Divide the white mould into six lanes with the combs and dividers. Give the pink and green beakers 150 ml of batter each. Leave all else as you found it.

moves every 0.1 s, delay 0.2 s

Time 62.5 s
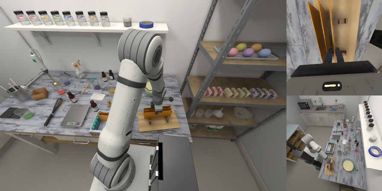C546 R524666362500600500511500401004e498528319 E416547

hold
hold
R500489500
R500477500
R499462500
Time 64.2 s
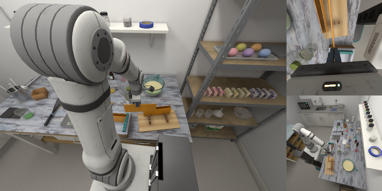C546 R485635355500600500502500400002e472512288 E416547

R447504490500503501500
R447507492500503501500
R448509492500504501500
R448511491500504501500
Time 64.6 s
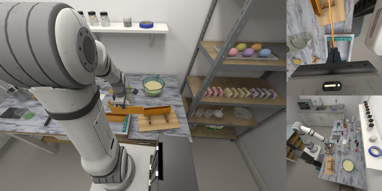C546 R463636351500600500498500400002e468512285 E416547

R451512492500503501500
R462515494500502500500
R475516497500502500500
R488510499500501501500
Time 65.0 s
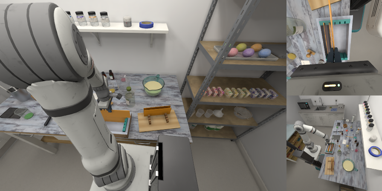C546 R443641348500600500493500400002e462513290 E416547

hold
R500500499
hold
R500501501
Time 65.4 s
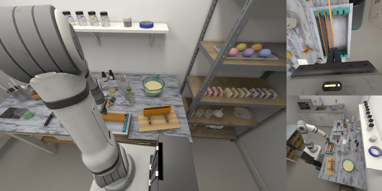C546 R438644347500600500492500400002e461514292 E416547

R499505501500500498500
R498509500500501497500
R497510500500500496500
R498509500499500497500
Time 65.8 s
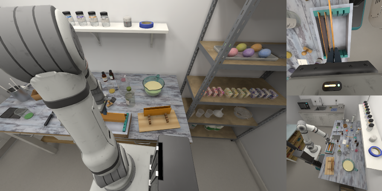C546 R438646347501600500492500400002e459514294 E416547

R498506500
R498503500
R498501500
R498501500500500501500
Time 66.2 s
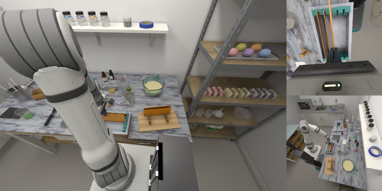C546 R437649347505600499491500400002e457515297 E416547

R500503500500500503500
R501505500501500504500
R501508500501500503500
R501510500500500502500
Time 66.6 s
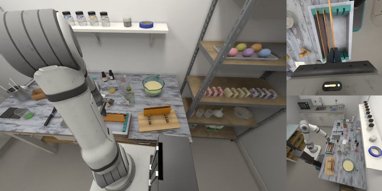C546 R437650347503600499492500400002e457515298 E416547

R500514500
R500517500
R500520500
R499521500
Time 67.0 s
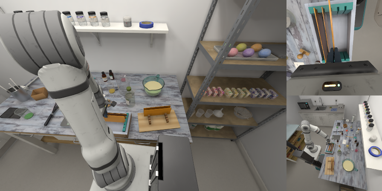C546 R437655347500600500492500400002e455517303 E416547

R499518500
R500513500
R500509500
R500507500
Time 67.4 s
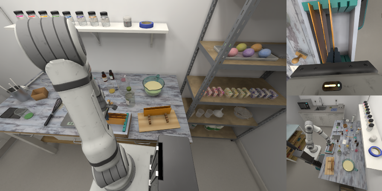C546 R437663347500600500492500400002e452521310 E416547

hold
hold
R500503500500500500511
hold
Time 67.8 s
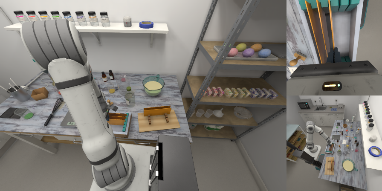C546 R437665347500600500492500400002e452521312 E416547

hold
hold
R500498500
R500488499
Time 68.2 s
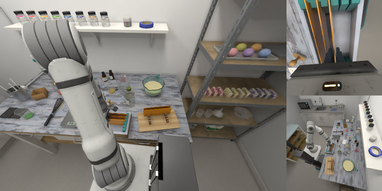C546 R437666347501600500492500400013e452522312 E416547

R502479500
R516475504500499500500
R531475508500498500500
R543479510500497500500
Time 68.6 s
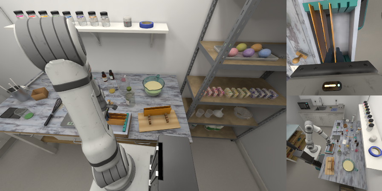C546 R440659348501600500492500400013e456518306 E416547

R547482510500497500500
R549485511500497500500
R549487512500497499500
R550491512500497499500
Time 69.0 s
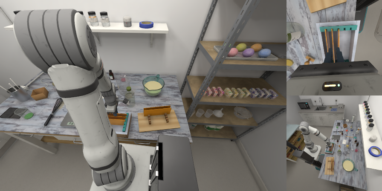C546 R458651352499600500496500400013e466515300 E416547

R551495513500496499500
R552499512500496499500
R552500513500497499500
R551500513500497499500
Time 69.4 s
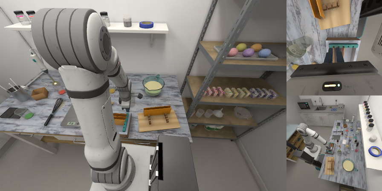C546 R480648357500600500501500400013e473515300 E416547

R551500512500497499500
R552501512500497499500
R552501513500496499500
R551501513500496499500
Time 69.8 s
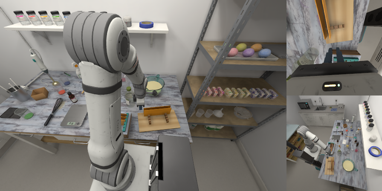C546 R501648362500600500505500400013e481518305 E416547

R548501512500497499500
R538506509500498499500
R525510506
R511508503500499500500
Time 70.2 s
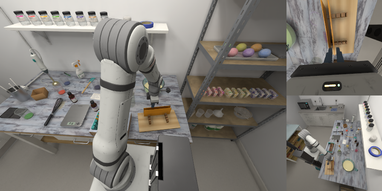C546 R520649366500600500510500400013e490522311 E416547

hold
R500500500
hold
R500502500
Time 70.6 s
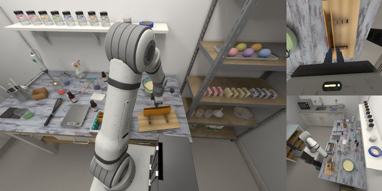C546 R523651367500600500511500401013e493523313 E416547

R500509500
R500517500
R500523500
R500525500500500499500
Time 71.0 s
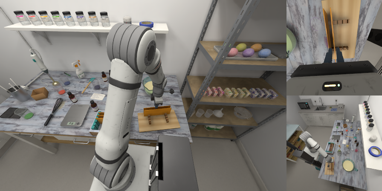C546 R524655367500600500511500401013e494525315 E416547

R500523500
R500520500
R500512500
hold
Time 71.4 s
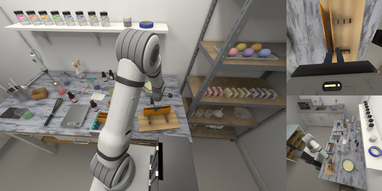C546 R524665367501600500511500401013e497529321 E416547

hold
R500499500500500500487
hold
hold
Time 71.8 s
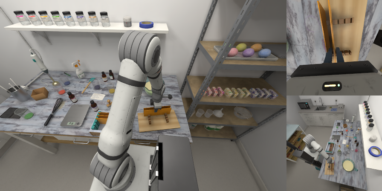C546 R524666367501600500511500401012e497529322 E416547

R500500500
hold
hold
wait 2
R499489500
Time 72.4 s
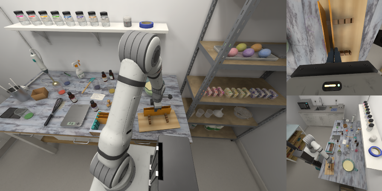C546 R524666367501600500511500401002e497529322 E416547

R499475500
R499460500
R498452499
R487454496500501500500
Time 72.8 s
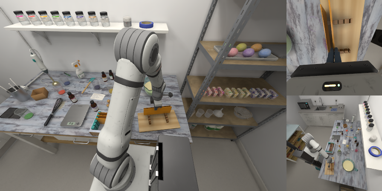C546 R523657367501600500511500401002e494525316 E416547

R473463491500502500500
R460474487500502500500
R452482485500503501500
R449486485500503501500
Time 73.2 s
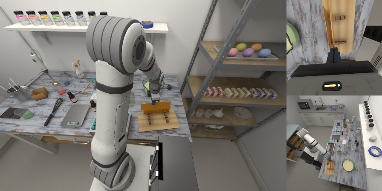C546 R514641364501600500509500400002e484517303 E416547

R449488484500503501500
R448492484500503501500
R448496484500504501500
R447499484500504500500
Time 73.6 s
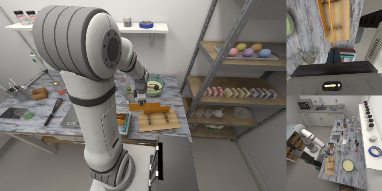C546 R492636358501600500504500400002e475513291 E416547

R447501484500503500500
R447501484500503501500
R447501484500503501500
R447503484499503501500
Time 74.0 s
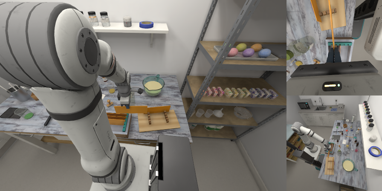C546 R470635351501600501499501400002e469512283 E416547

R447507484499503501500
R449511485500504501500
R452515486500503501500
R464518489500502501500
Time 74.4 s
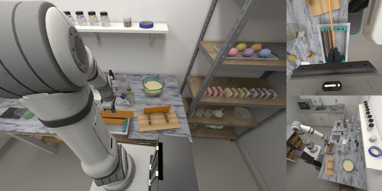C546 R448638344501600500494500400002e466512282 E416547

R477519494
R490513497500501501500
R497505499
hold
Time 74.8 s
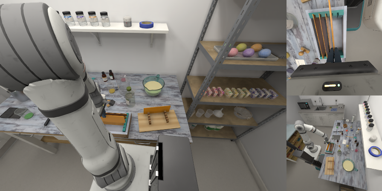C547 R438645341501600500492500400002e462513288 E416547

hold
hold
hold
R498503500499500498500
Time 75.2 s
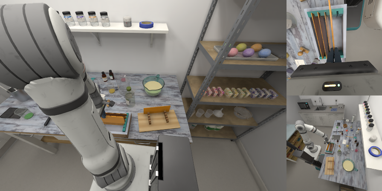C546 R437645341500600500492500400002e462513288 E416547

R497506501499500497500
R497509502499500497500
R498509500500500498500
R498506499
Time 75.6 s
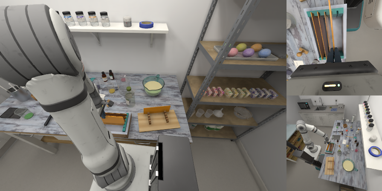C546 R437647342503600499492499400002e459514291 E416547

R498503500
R498501501
R498501501500500501500
R499503500500500503500
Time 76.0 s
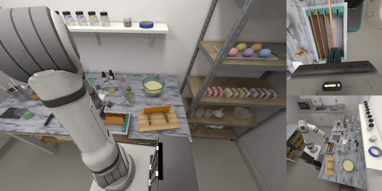C546 R436649342505600499492500400002e458514294 E416547

R500505500500500504500
R501507500
R501510500500500502500
R500515500
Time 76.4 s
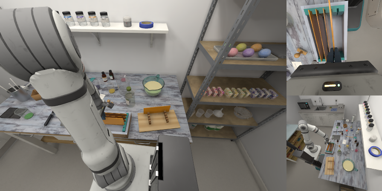C546 R436651342501600499492499400002e457515295 E416547

R500518500
R499520500
R499520500
R500517500
